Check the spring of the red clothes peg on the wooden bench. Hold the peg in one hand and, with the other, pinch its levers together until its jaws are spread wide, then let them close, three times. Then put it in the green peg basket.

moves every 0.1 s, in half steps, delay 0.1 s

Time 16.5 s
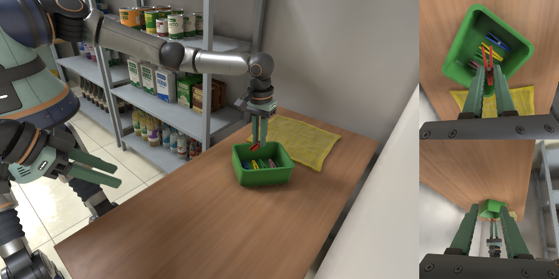C534 R456587341562571534453500588036e362528279 L541605399511599498426509567014e474551438

L501530498
L501556498
L503572499
L504572498
L503560499
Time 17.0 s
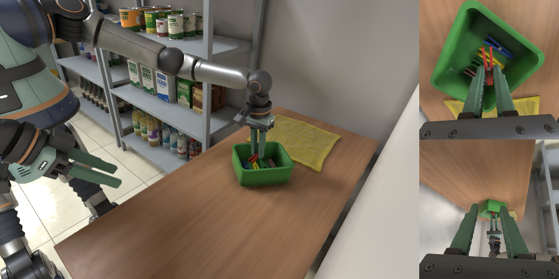C534 R456587341562571534453500588036e362528279 L541618399510599498426509567014e473555436

L501540498
L501524498
L502510501
hold
L500500500
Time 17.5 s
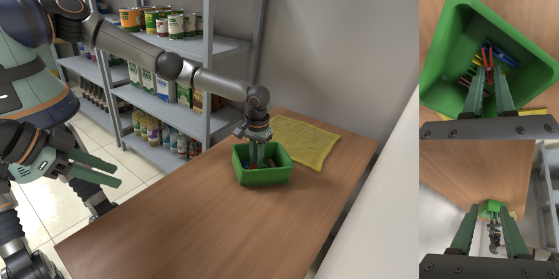C534 R456587341562571534453500588036e362528279 L542626399510599497426510567014e472557432

hold
L500500500500500500511
hold
hold
hold
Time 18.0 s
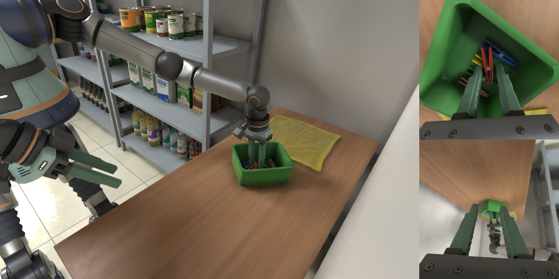C534 R456587341562571534453500588036e362528279 L542626399511599498426510567025e472557432

L500498500
L500486500
L500470500500500500515e505488515
L498444499e508480524
L496420500
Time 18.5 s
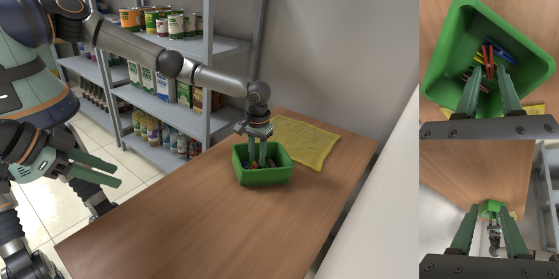C534 R456587341562571534453500588036e362528279 L542622399511599498426509567031e472556433

L494410501
L496416502
L497438501
L498460499
L500480500
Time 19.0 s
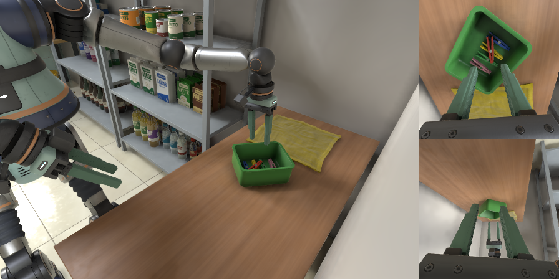C534 R456587341562571534453500588036e362528279 L541601399511599498426510567040e474550439

hold
hold
hold
hold
hold
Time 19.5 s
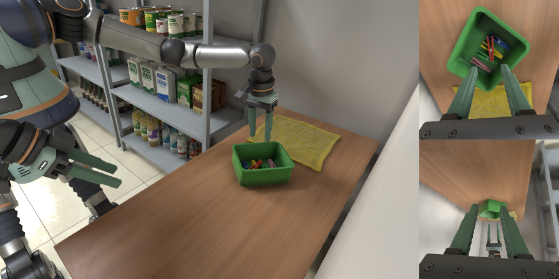C534 R456587341562571534453500588036e362528279 L541599399511599498426509567040e475549439

hold
hold
hold
hold
hold
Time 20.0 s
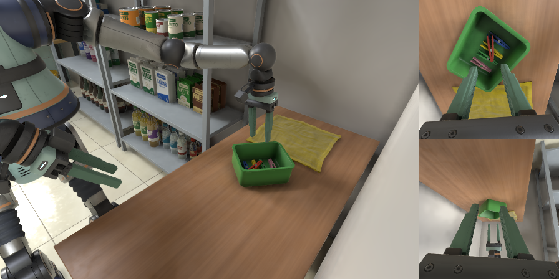C534 R456587341562571534453500588036e362528279 L541599399511599498426509567040e475549439

done
